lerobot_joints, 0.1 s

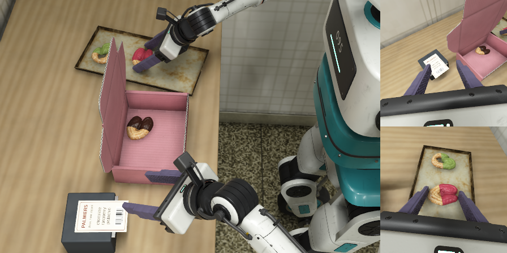R joints 27 43 -41 106 13 -75 -118, 569 -316 21, 64 -21 -74, -32 -95 0, 84. L joints 43 66 -39 123 64 -56 18, 537 218 206, 65 -40 -64, -52 -85 0, 70. Torso joints 387. Base. Camera 443 661 1094, -1 -56 -83, -100 1 0
{"right_j1.pos": 26.6, "right_j2.pos": 43.5, "right_j3.pos": -40.8, "right_j4.pos": 106.2, "right_j5.pos": 13.3, "right_j6.pos": -75.4, "right_j7.pos": -118.1, "right_grip.pos": 65, "left_j1.pos": 43.2, "left_j2.pos": 66.3, "left_j3.pos": -39.4, "left_j4.pos": 122.5, "left_j5.pos": 64.3, "left_j6.pos": -56.2, "left_j7.pos": 18.2, "left_grip.pos": 55, "t1.pos": 387.3, "forward.pos": 0.0, "left.pos": 0.0, "turn_left.pos": 0.0}

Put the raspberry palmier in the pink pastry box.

{"right_j1.pos": 27.5, "right_j2.pos": 44.3, "right_j3.pos": -40.2, "right_j4.pos": 108.8, "right_j5.pos": 14.7, "right_j6.pos": -78.1, "right_j7.pos": -118.3, "right_grip.pos": 63, "left_j1.pos": 43.2, "left_j2.pos": 66.4, "left_j3.pos": -39.4, "left_j4.pos": 122.6, "left_j5.pos": 64.3, "left_j6.pos": -56.2, "left_j7.pos": 18.2, "left_grip.pos": 55, "t1.pos": 387.4, "forward.pos": -0.2, "left.pos": 0.0, "turn_left.pos": 0.0}
